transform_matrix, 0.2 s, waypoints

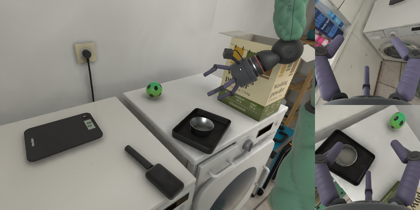R 21 -475 147, 49 -59 -64, -16 -78 60, 102. L 480 43 261, 47 -84 -29, -88 -48 -5, 102. Camera 513 -99 429, -50 -70 -51, -83 56 4
right matrix: 0.857 -0.159 0.490 0.021 0.193 -0.783 -0.592 -0.475 0.478 0.602 -0.640 0.147; gripper: 0.102
left matrix: 0.096 -0.879 0.468 0.480 -0.272 -0.475 -0.837 0.043 0.957 -0.047 -0.285 0.261; gripper: 0.102

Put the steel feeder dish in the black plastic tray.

right matrix: 0.856 -0.159 0.493 0.021 0.195 -0.783 -0.591 -0.475 0.479 0.602 -0.639 0.149
left matrix: 0.095 -0.879 0.468 0.480 -0.272 -0.475 -0.837 0.043 0.958 -0.048 -0.284 0.261
